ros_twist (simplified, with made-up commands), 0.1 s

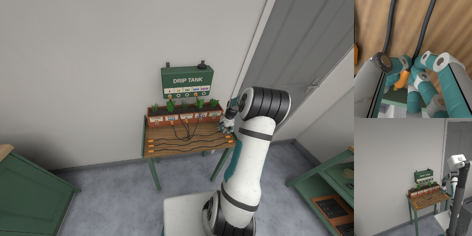R 570 -259 44, 7 -2 -100, 87 -48 8, 5, tips 0 -17 148, 16 -5 147, 5 1 149, -3 8 151, -24 -10 146. Base. Camera 25 174 732, 72 -10 -68, -14 -99 0

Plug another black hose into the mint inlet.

twist: {linear: {x: -0.012, y: 0.062, z: 0.054}, angular: {x: 0.06, y: -0.13, z: 0.69}}
gripper: {position: 0.001}
thumb: {thumb_x: 0.000, thumb_y: 0.000, thumb_z: 0.000}
index: {index_x: 0.000, index_y: 0.000, index_z: 0.000}
middle: {middle_x: 0.000, middle_y: 0.000, middle_z: 0.000}
ring: {ring_x: 0.000, ring_y: 0.000, ring_z: 0.000}
little: {little_x: 0.000, little_y: 0.000, little_z: 0.000}
cmd_vel: {linear: {x: 0.000, y: 0.000}, angular: {z: 0.00}}
